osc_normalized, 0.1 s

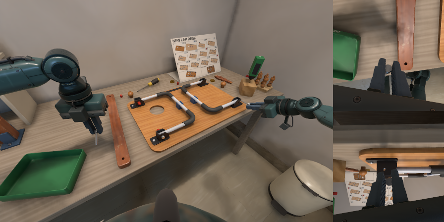R 622 -415 63, 74 41 -54, -58 80 -19, 12. L 398 227 141, 0 -1 -100, 12 -99 1, 12. Base. Head 0 40. Camera 114 0 458, 77 0 -64, 0 -100 0

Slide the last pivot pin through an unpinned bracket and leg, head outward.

[0.026, -0.010, -0.011, 0.092, 0.035, -0.045, 1.00, 0.000, 0.000, 0.000, 0.000, 0.000, 0.000, 0.99, 0.000, 0.000, 0.000, 0.000, 0.000]
